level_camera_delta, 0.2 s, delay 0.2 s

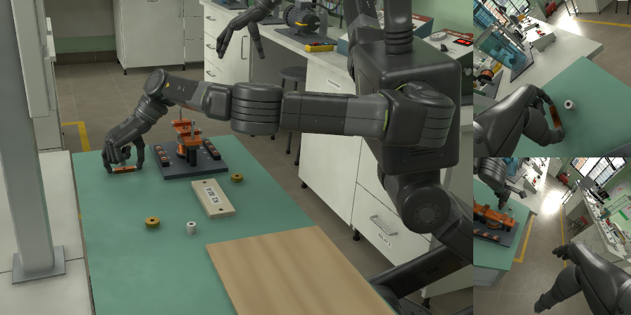R 20 337 1426, 0 100 0, -100 0 0, 96, tips 15 -12 123, 21 106 124, 4 106 125, -13 107 122, -28 104 102. L -264 542 1101, 0 100 0, 94 0 34, 36, tips 15 -12 124, 15 -82 125, 7 -44 71, -10 -40 62, -21 -39 56. Base. Camera 556, 1 42 91, 100 -2 0

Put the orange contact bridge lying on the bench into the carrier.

R500500500 L500496499500500500485t501484498i501516498m500500496r500500496l500500497 B500500500
